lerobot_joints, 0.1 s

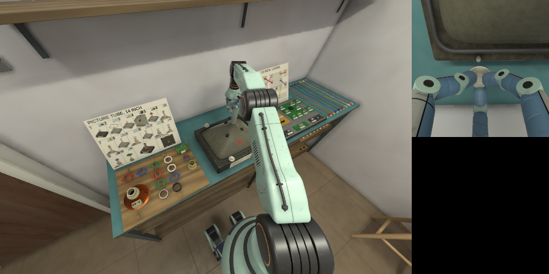R joints 26 58 36 5 78 -87, 603 -300 164, 0 1 -100, 49 87 1, 8, tips 0 -14 145, 9 6 144, -11 6 144. Torso joints 236. Base. Camera 42 174 739, 56 -29 -77, -46 -89 0
{"j1.pos": 26.2, "j2.pos": 58.1, "j3.pos": 35.6, "j4.pos": 4.9, "j5.pos": 78.0, "j6.pos": -87.3, "grip.pos": 6, "thumb_x.pos": 0.0, "thumb_y.pos": -13.5, "thumb_z.pos": 144.5, "index_x.pos": 9.4, "index_y.pos": 5.8, "index_z.pos": 143.6, "middle_x.pos": -10.5, "middle_y.pos": 5.8, "middle_z.pos": 143.7, "t1.pos": 236.2, "forward.pos": 0.0, "left.pos": 0.0, "turn_left.pos": 0.0}

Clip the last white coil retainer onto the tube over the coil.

{"j1.pos": 26.3, "j2.pos": 58.8, "j3.pos": 35.7, "j4.pos": 4.8, "j5.pos": 77.0, "j6.pos": -87.4, "grip.pos": 9, "thumb_x.pos": 0.0, "thumb_y.pos": 8.6, "thumb_z.pos": 130.5, "index_x.pos": -14.7, "index_y.pos": -10.1, "index_z.pos": 123.6, "middle_x.pos": 14.6, "middle_y.pos": -10.0, "middle_z.pos": 123.7, "t1.pos": 236.2, "forward.pos": 0.0, "left.pos": 0.0, "turn_left.pos": 0.0}
